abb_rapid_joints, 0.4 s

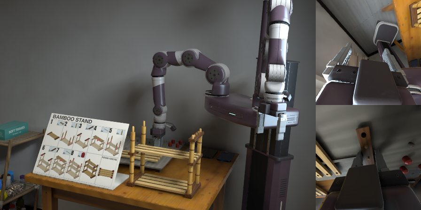R joints 51 64 21 102 2 -6 -9, 252 -428 40, 0 0 -100, -69 -72 0, 39. L joints 51 5 5 148 0 21 -51, 193 353 332, 1 1 -100, 1 -100 -1, 94. Torso joints 843. Base. Camera 1201 1410 695, -44 -87 -19, -89 44 5
T_ROB_R: MoveAbsJ [51.2,63.6,21.2,101.8,1.6,-6.4,-8.9], vmax, fine, tool0;
T_ROB_R: g_MoveTo 39.0;
T_ROB_L: MoveAbsJ [51.2,5.0,5.3,147.8,0.2,21.3,-50.9], vmax, fine, tool0;
T_ROB_L: g_MoveTo 94.0;
Set_torso [842.7];
Set_base [0.0,0.0,0.0];

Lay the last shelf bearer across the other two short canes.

T_ROB_R: MoveAbsJ [51.2,62.6,21.1,102.6,2.3,-6.2,-9.5], vmax, fine, tool0;
T_ROB_R: g_MoveTo 0.0;
Set_base [-0.1,0.0,0.0];
